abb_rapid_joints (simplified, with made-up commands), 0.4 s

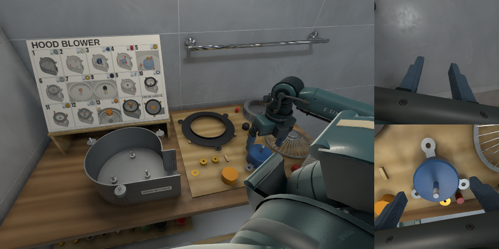R joints 111 118 -113 121 -101 91 -148, 232 -507 890, 0 0 -100, -46 -89 0, 101. L joints -11 31 -90 29 -66 16 -150, -144 375 396, -42 -10 -90, -75 60 29, 41. Torso joints 375. Base. Head -40 40. Camera 95 -54 1313, 59 -49 -64, -64 -77 0
T_ROB_R: MoveAbsJ [111.1,118.1,-113.2,120.7,-100.6,91.1,-148.3], v10, fine, tool0;
T_ROB_R: g_MoveTo 101.5;
T_ROB_L: MoveAbsJ [-10.7,30.5,-89.6,29.5,-66.1,16.0,-150.3], v10, fine, tool0;
T_ROB_L: g_MoveTo 41.0;
Set_torso [374.9];
Set_base [0.0,0.0,0.0];
Set_head [-39.6,39.9];

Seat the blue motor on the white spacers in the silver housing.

T_ROB_R: MoveAbsJ [109.9,117.2,-121.3,118.7,-104.4,82.5,-147.9], v150, fine, tool0;
T_ROB_L: MoveAbsJ [-10.7,30.5,-89.5,29.3,-66.0,16.1,-150.6], v10, fine, tool0;
Set_base [-0.2,0.1,0.0];
